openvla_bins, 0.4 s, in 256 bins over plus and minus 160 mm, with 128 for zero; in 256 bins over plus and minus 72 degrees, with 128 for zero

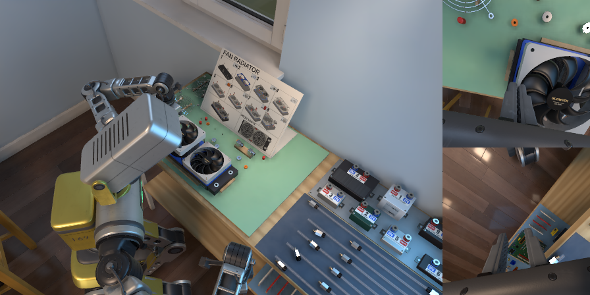R 39 395 993, 0 62 79, -8 -79 61, 27. L -207 -99 1376, -1 61 79, 72 55 -42, 2. Base. Camera 1938, 0 -62 -79

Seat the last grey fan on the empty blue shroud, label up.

128 128 128 128 128 128 62 129 130 134 127 128 128 1 128 128 128
